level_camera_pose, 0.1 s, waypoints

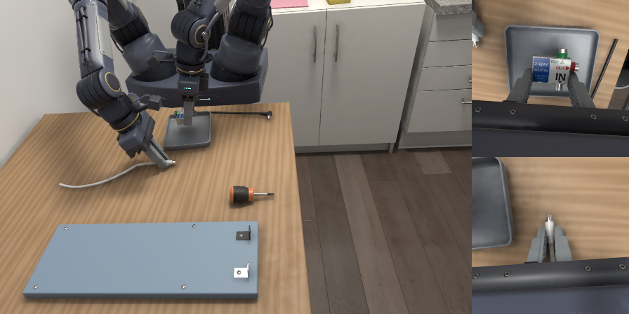R -228 567 700, 40 91 1, 1 0 -100, 11. L -168 522 828, -18 98 0, 0 0 100, 49. Camera 582, -6 63 77, 100 9 0
R443642425540591501501500400011 L458630457482598500500500600049

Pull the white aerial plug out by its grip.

R443641425541591500501500400032 L458630457482598500500500600039
